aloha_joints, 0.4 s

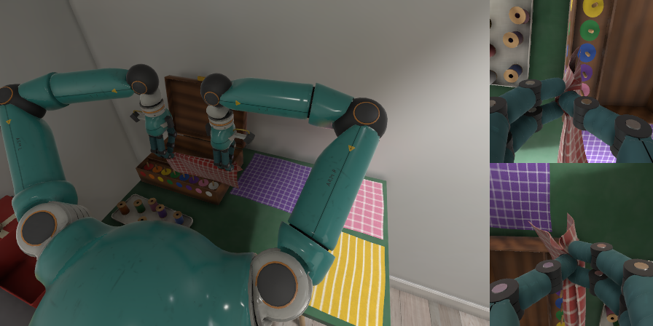R joints 149 56 -81 111 -61 92 93, 408 -40 1000, 8 -1 -100, -99 8 -8, 0, tips 0 -4 143, 12 6 146, -12 3 144. L joints 150 76 -85 118 -62 93 69, 425 151 1003, 9 0 -100, 99 -9 9, 0, tips 0 -2 143, 12 -13 145, -12 -13 145. Torso joints 333. Base. Camera -81 -223 1479, 71 19 -68, 24 -97 -3
[2.613, 1.320, -1.484, 2.061, -1.074, 1.619, 1.211, 0.00, 0.000, -0.002, 0.143, 0.012, -0.013, 0.145, -0.012, -0.013, 0.145, 2.605, 0.980, -1.409, 1.945, -1.067, 1.597, 1.616, 0.00, 0.000, -0.004, 0.143, 0.012, 0.006, 0.146, -0.012, 0.003, 0.144, 0.333, 0.000, 0.000, 0.000]

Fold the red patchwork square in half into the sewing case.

[2.616, 1.320, -1.483, 2.065, -1.074, 1.619, 1.214, 0.00, 0.000, -0.023, 0.129, 0.012, 0.004, 0.137, -0.012, 0.006, 0.137, 2.606, 0.981, -1.408, 1.949, -1.067, 1.596, 1.619, 0.00, 0.000, 0.016, 0.130, 0.012, -0.013, 0.136, -0.012, -0.012, 0.136, 0.333, -0.003, 0.000, -0.002]
